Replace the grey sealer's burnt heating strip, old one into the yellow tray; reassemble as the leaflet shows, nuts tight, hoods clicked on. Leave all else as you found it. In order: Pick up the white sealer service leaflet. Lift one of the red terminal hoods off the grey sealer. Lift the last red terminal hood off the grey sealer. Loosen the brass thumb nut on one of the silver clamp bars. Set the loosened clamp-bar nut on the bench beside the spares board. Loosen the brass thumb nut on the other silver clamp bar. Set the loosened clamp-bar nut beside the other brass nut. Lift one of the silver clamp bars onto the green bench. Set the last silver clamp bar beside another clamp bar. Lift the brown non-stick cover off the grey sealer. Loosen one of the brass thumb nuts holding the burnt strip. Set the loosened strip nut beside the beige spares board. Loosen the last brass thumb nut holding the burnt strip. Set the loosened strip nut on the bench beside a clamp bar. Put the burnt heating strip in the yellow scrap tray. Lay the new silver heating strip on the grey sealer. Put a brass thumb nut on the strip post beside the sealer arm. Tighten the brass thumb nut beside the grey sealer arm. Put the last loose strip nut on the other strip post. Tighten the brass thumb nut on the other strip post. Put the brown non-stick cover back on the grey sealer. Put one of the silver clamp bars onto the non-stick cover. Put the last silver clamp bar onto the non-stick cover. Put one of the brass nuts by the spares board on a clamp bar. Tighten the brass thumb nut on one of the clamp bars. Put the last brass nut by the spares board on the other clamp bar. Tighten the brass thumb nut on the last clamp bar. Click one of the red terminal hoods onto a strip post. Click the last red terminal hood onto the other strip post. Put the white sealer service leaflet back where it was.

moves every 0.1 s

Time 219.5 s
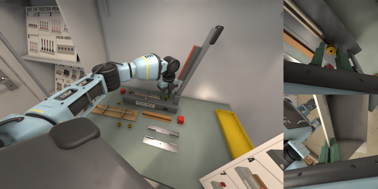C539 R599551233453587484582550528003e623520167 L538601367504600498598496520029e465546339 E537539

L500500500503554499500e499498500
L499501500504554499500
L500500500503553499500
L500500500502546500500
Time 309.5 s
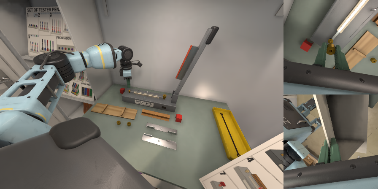C539 R599552233453587484582550528003e623521167 L477593389500600500512500401019e419536338 E537539

L499507500
L498514500
L498515500
L499511500
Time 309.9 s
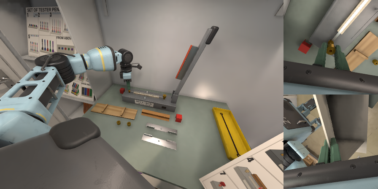C539 R599552233453587484582550528003e623521167 L476597389500600500512500401019e418538338 E537539

L499506500
hold
L500500500
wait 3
L500500499
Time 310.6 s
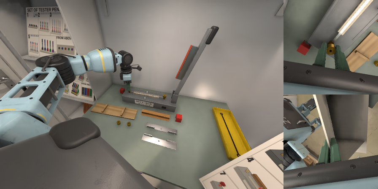C539 R599552233453587484582550528003e623521167 L476599388500600500512500401019e418538338 E537539

L500501499
L500503500
L500504500
L500504500
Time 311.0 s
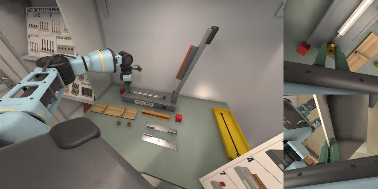C539 R599552233453587484582550528003e623521167 L476600388500600500512500401019e418539338 E537539

hold
L499501500
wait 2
L499501500
L499502500
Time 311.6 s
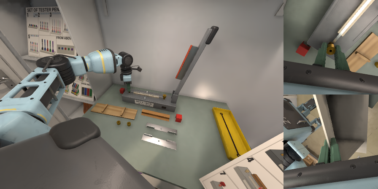C539 R599552233453587484582550528003e623521167 L476601388500600500512500401019e418539338 E537539

L499503500
L499504500500503500500
L499504500500519501500e501498500
L499504500501536501500e500499500
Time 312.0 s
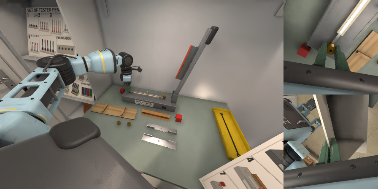C539 R599552233453587484582550528003e623521167 L476601389500600500500500400019e419539338 E537539

L499504500501547501500e500500500
L499504500501554501500
L499504500501556501500
L499504500502555501500
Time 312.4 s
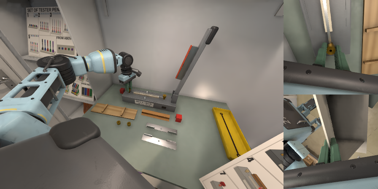C539 R599552233453587484582550528003e623521167 L476601388500600499432500427019e419539338 E537539

L499504500502555500500e497501499
L499504500501556500500e498499499
L499504500501556500500e499501500
L499504500501556500500e499502500
